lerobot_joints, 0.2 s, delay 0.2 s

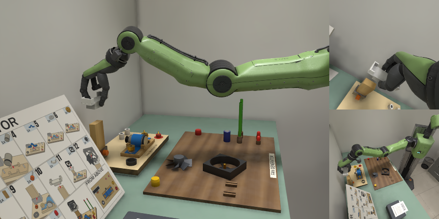R joints 74 47 43 -79 17, 580 -682 209, 6 -10 -99, 52 -84 11, 25, tips 15 26 124, 24 66 125, 7 65 125, -10 42 56. Torso joints 616. Base. Camera 996 167 428, -61 -75 -27, -77 64 -3
{"j1.pos": 73.7, "j2.pos": 46.6, "j3.pos": 42.6, "j4.pos": -79.2, "j5.pos": 17.2, "grip.pos": 26, "thumb_x.pos": 15.4, "thumb_y.pos": 25.9, "thumb_z.pos": 124.2, "index_x.pos": 23.7, "index_y.pos": 65.6, "index_z.pos": 125.4, "middle_x.pos": 6.6, "middle_y.pos": 65.4, "middle_z.pos": 125.5, "ring_x.pos": -10.2, "ring_y.pos": 42.1, "ring_z.pos": 56.2, "t1.pos": 616.4, "forward.pos": 0.0, "left.pos": 0.0, "turn_left.pos": 0.0}

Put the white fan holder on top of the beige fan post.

{"j1.pos": 76.3, "j2.pos": 44.7, "j3.pos": 34.3, "j4.pos": -76.8, "j5.pos": 16.2, "grip.pos": 10, "thumb_x.pos": 17.2, "thumb_y.pos": 46.7, "thumb_z.pos": 117.9, "index_x.pos": 22.6, "index_y.pos": 54.2, "index_z.pos": 122.1, "middle_x.pos": 5.9, "middle_y.pos": 54.0, "middle_z.pos": 121.2, "ring_x.pos": -10.2, "ring_y.pos": 42.2, "ring_z.pos": 56.1, "t1.pos": 616.4, "forward.pos": 0.0, "left.pos": 0.0, "turn_left.pos": 0.0}
